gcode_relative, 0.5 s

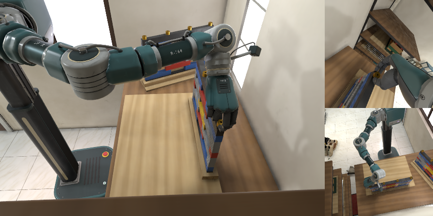R 642 -430 300, 0 0 -100, -6 -100 0, 19, tips 15 29 124, 24 63 125, 6 63 126, -9 41 56, -22 41 51. Base. Camera 417 -797 743, 11 71 -70, 99 -17 -2

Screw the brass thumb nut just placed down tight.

G91 G1 X-1.2 Y0.9 Z0.2 A0.4 B0.3 C53.5 S21.8
M100 (index) 0.0 1.3 0.0
M100 (middle) 0.0 1.2 0.0
M100 (ring) -0.5 0.5 3.6
M100 (little) 0.2 -1.0 1.9
